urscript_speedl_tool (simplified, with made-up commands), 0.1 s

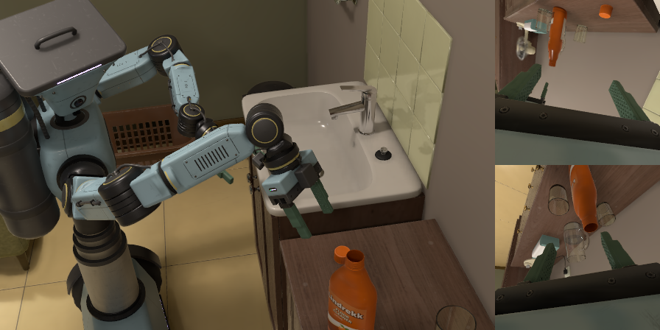R 77 798 827, 41 86 -30, 59 0 81, 70. L -65 940 1173, 68 25 -69, 71 0 70, 106. Camera 1141, -4 62 78, 100 6 0

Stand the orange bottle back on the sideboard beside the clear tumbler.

halt
